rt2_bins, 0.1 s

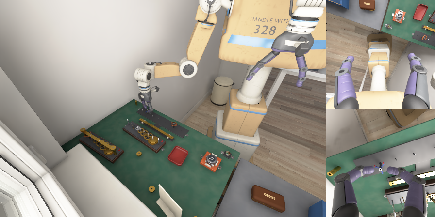R 200 -552 859, -1 0 -100, 66 75 0, 27, tips 0 -22 130, 0 21 131. L 283 -29 1191, 0 0 -100, 0 -100 0, 126, tips 0 75 146, 0 -74 147. Base. Camera 822 -237 1448, -73 -25 -64, -31 95 -2

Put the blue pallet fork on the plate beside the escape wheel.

0 128 128 128 128 128 128 201 128 128 128 128 128 128 128 128 128 128 128 128 0 128 128 128 128 128 128 128 128 128
